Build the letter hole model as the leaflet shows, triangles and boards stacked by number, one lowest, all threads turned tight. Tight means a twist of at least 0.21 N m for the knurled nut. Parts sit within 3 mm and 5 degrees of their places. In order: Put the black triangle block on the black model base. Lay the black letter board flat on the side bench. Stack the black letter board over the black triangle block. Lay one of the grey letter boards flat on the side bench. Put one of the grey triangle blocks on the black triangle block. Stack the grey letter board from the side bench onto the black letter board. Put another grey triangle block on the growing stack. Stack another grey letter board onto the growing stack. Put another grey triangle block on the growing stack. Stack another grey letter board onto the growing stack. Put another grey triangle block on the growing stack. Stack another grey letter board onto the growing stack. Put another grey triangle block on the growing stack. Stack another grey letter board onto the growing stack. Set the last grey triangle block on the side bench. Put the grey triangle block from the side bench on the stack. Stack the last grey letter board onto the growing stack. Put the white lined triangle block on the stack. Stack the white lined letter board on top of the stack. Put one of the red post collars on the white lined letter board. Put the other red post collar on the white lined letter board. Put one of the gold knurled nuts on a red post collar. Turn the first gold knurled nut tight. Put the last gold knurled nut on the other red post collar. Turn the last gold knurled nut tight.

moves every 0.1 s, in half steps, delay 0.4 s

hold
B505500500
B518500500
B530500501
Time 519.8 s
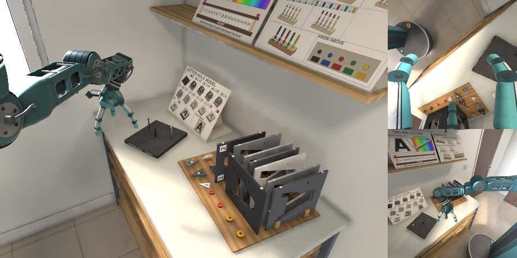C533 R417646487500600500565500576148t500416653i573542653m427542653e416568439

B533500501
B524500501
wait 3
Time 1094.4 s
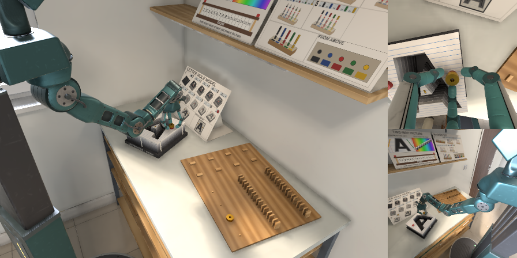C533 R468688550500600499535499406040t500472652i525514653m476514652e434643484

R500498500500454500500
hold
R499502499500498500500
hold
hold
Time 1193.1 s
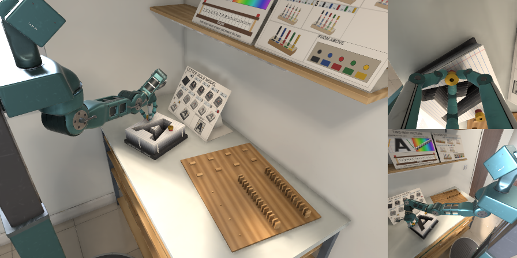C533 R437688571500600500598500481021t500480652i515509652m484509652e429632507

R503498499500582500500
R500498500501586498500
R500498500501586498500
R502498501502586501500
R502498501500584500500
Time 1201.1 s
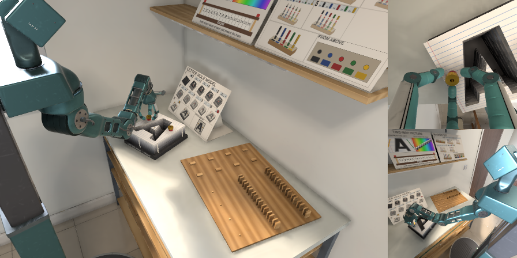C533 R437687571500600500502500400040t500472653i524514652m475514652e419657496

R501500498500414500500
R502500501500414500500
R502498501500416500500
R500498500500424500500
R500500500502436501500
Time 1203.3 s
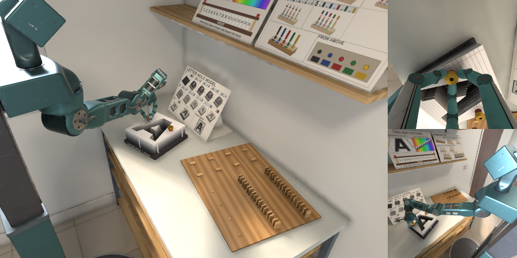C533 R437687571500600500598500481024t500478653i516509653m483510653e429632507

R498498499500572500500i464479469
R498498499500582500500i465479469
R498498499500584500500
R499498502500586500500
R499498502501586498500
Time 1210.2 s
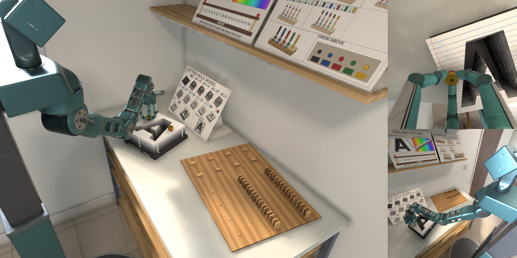C533 R437688571500600500500500400020t500480651i515508652m484509652e418657496

Rt500501500i499500500m501500500
Rt500499500i501500500m499500500
Rt500499500i501500500m499500500
Rt500498499i501500499m500500499
Rt500497500i501501499m499500499
Rt500494500i507504499m495503499
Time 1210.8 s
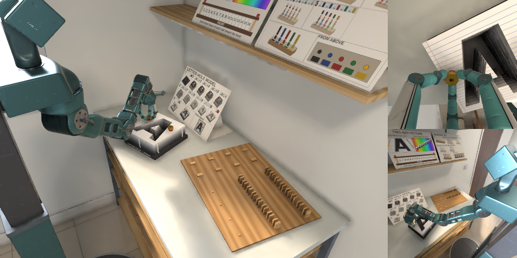C533 R437688571500600500494500400023t500479652i516509652m482510653e418658496

Rt500496501i508505500m494504499
Rt500497501i506503501m495503500
Rm498501501
Rt500499500
R500502500
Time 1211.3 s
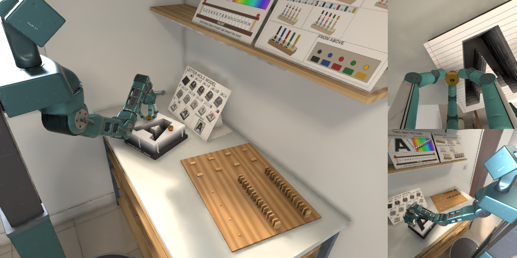C533 R437687571501600501494501400033t500474652i521512652m478512652e418657496

R500502500499486502500
R500502500499460502500
R501500498500438500500
R501500498500424500500
R500500500500416500500
R502500501500414500500
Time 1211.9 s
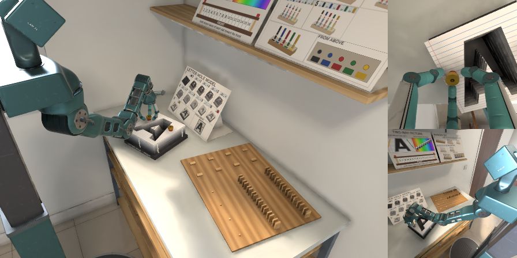C533 R437688571500600500502500400041t500472652i525514653m475514653e418657496

R502500501500414500500
R502498501502414501500
R500498500502418501500
R500500500500428500500
R500500500500448500500
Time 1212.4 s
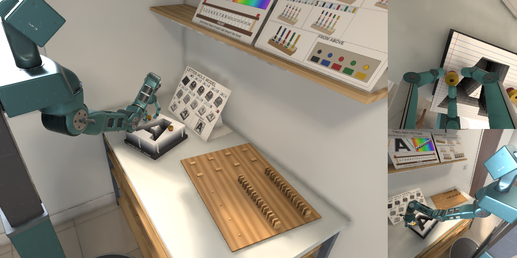C533 R437688571501600500574499433041t500472652i525514653m475514653e426648500

R500498500500476500500
hold
hold
R500500500
Rt500504501i495497500m505497500
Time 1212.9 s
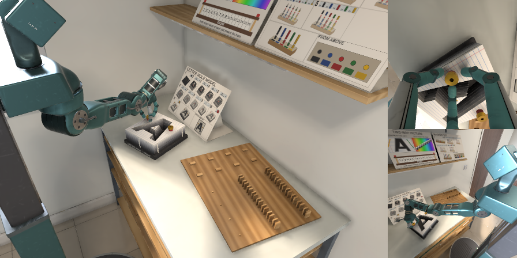C533 R437688571500600500598500481041t500472652i525514653m475514653e429633506

hold
Rt500505500i495497500m505497500
Rt500506500i495497500m505497500
Rt500506500i495497500m505497500
Rt500501500i495497500m505497500
Ri495497499m501499499
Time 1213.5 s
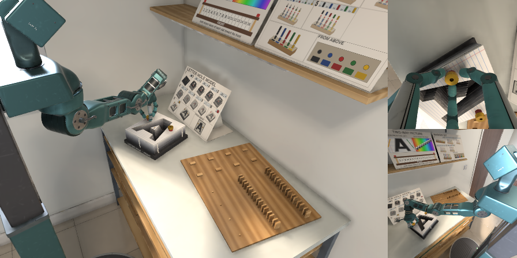C533 R437688571500600500598500481031t500476653i520512653m480512653e429632507

Rt500515493i484491491m517490490
Rt500527486i471483479m530483479
Rt500528485i471483478m530482478
R500500500500514500500t500526486
R501500498500540500500
R501498498500562500500
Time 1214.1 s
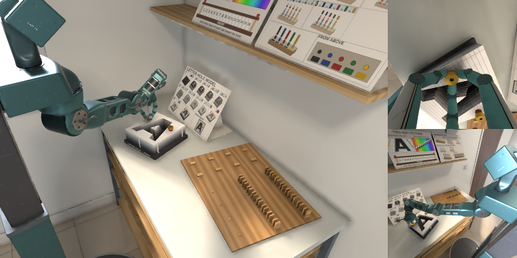C533 R437688571500600500598500481023t500479653i516509653m483510653e429632507

R500498500500576500500
R500500500500584500500
R500498500500586500500
R500498500500586500500
R500500500500586500500
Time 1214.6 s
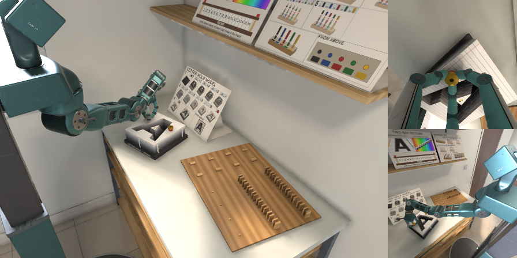C533 R437688571500600500590500456021t500480653i515509652m484509652e428641503

R500498500501582498500
R502498501501572498500t500529483i469481475m533480474
R502498501500552500500t500526486i472483480m529482479
R502498501500526500500t500527485i470482478m531481477
Rt500530482i467481473m535479472
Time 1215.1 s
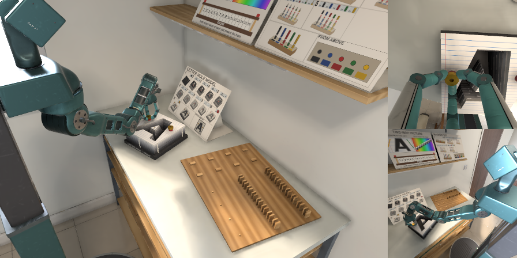C533 R437688571500600500525500403021t500481652i515509652m484509652e420656496

Rt500532479i464479469m538477468
Rt500534478i463478467m539477466
Rt500518491i478487486m522487486
Rt500499500i499500500m500500501
Rt500499500i501500500m499500500
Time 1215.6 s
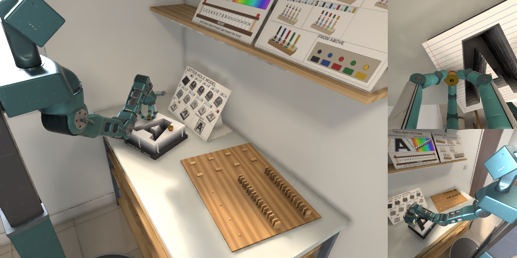C533 R437688571500600500493500400020t500481652i515509652m484509652e418658496

Rt500498500i501501500m499500500
Rt500499500i501501500m499500499
Rt500498500i502501500m499500499
Rt500493500i507504500m495503499
Rt500494500m494503499
hold
Rm498501500
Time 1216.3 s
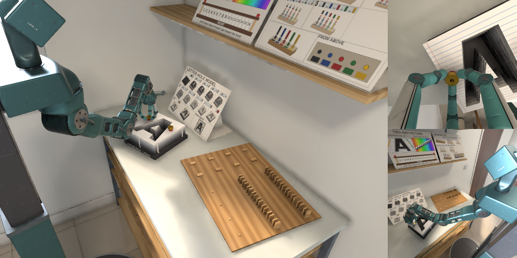C533 R437688571500600500494500400026t500478653i517510653m480511653e418657496

R500500500500484500500
R500500500500460500500
R500500500500438500500
R501502498500424500500
R500500500500416500500
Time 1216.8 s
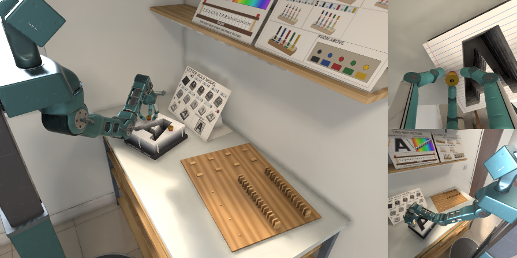C533 R437688571500600500494500400040t500472653i524514653m475514652e418657496

R500498500500414500500
R500498500500414500500
R502500501499414502500
R502500501499418502500
R502498501502428501500
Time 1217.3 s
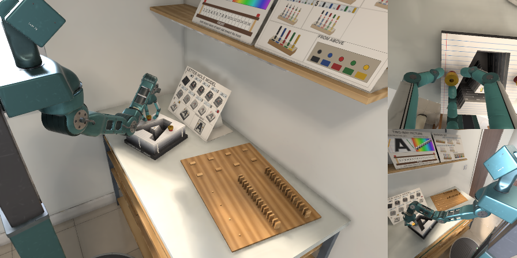C533 R437688571501600500549500413040t500472653i524514653m475514652e423653498

R500500500502448501500
R498500499500476500500
hold
hold
hold
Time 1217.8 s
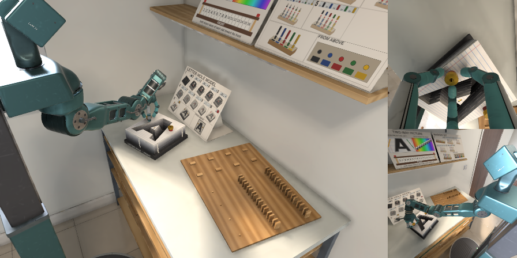C533 R437688571500600500597500475040t500472653i524514653m475514652e429633506

R502500501500500500500t500505500i495497500m504498500
hold
Rt500506500i495497500m504498500
Rt500505500i495497500m504498501
Rt500506500i495497500m504498501
Rt500500499i495497500m504498500
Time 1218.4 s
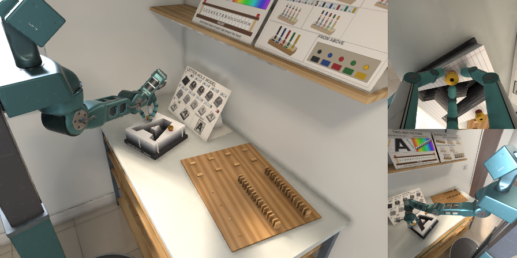C533 R437688571500600500598500481038t500473653i523513653m476514652e429632507

Rt500499499i499499499m506497499
Rt500508497i491495496m508495496
Rt500523490i476486485m523487486
Rt500533482i465479472m534480473
R501500498500514500500t500527486i470482478m529483480
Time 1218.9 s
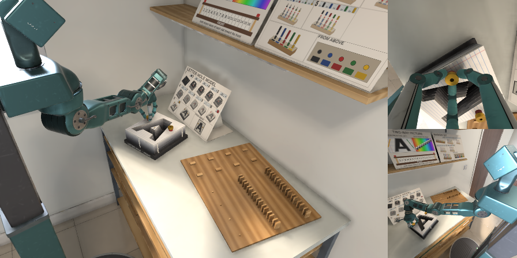C533 R437688571500600500598500481026t500478653i517510654m481511653e429631507

R501498498500540500500
R501498498500564500500
R501498498500578500500t500529483i467480474m532481476
R501498498500584500500t500527485i469481476m530482478
R501498498500586500500
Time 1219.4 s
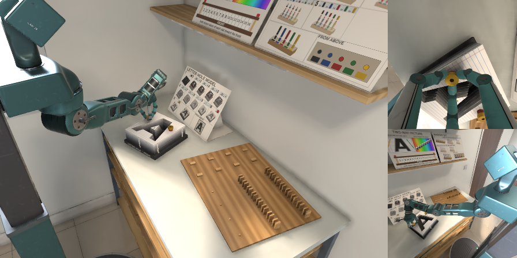C533 R437688571500600500596500474021t500481652i515509652m484510652e429633506

R500498500500586500500
R500498500500586500500t500526486i471482478m528483480
R500498500501580498500i471482478
R500498500501572498500i471482478
R502498501500552500500
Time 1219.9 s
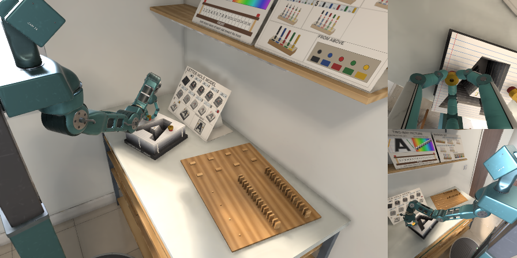C533 R437688571500600500554500416021t500481652i515509652m483510652e425651499

R502498501500524500500t500527485i469481476m530482478
Rt500530482i466479472m534480474
Rt500532479i463478467m537478469
R502498501500500500500t500534478i462477465m538477467
Ri462477465
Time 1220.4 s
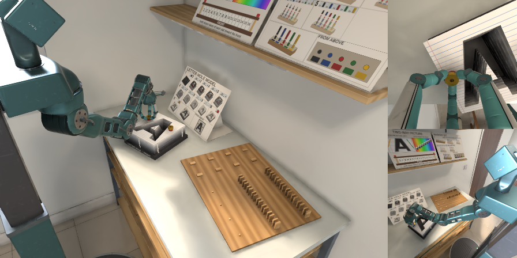C533 R437688571500600500494500400021t500481652i515509652m483510652e418658496

Ri462477465
Rt500518491i478487486m522487487
Rt500499500i499500500m501500500
Ri501500500m499500500
Rt500499500i501501500m499500500
Rt500499499i501501499m499500499
Rt500498499i502501499m499500499
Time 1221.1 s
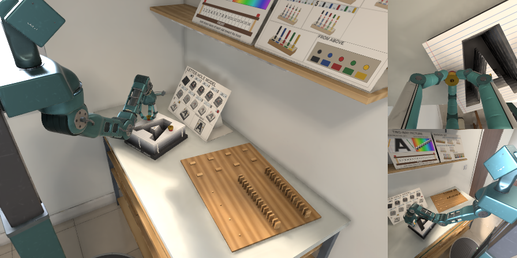C533 R437688571500600500494500400021t500481652i515509652m483510652e418658496

Rt500493500i507504500m495503499
Rm494503499
Rm496503500
hold
R498500499500486500500m500500501
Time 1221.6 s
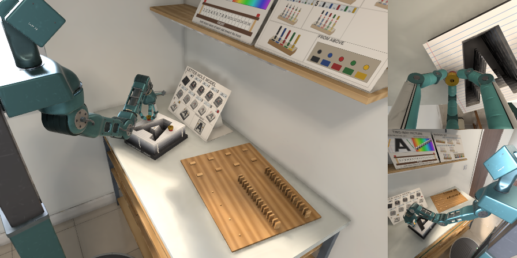C533 R437688571500600500494500400027t500478652i518510652m480512653e418658496

R498500499500460500500
R500500500500436500500
R503500499500422500500
R503500499500416500500
R502500501500416500500
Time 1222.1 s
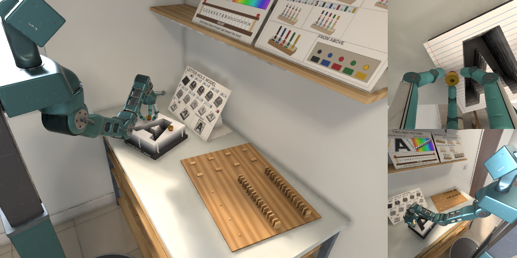C533 R437688571500600500498500400040t500472652i524514653m475515652e418657496

R499500502500414500500
R500498500500414500500
R500498500500420500500
R502500501500428500500
R502500501500448500500
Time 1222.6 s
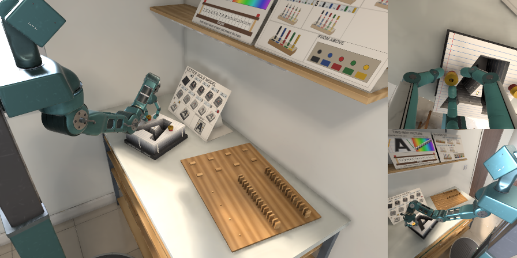C533 R437688571500600500563500422040t500472652i524514653m475514653e425651499

R500498500500474500500
R498500499
hold
hold
Rt500505500i495497500m505497500
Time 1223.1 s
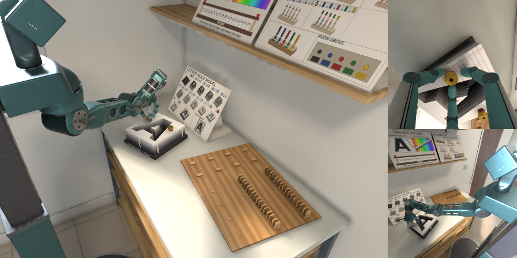C533 R437688571500600500598500480040t500472652i524514653m475514653e429632507

hold
Rt500505500i495497500m505497500
Rt500505500i495497500m505497500
Rt500505500i495497500m505497500
Rt500499500i495497500m505497500
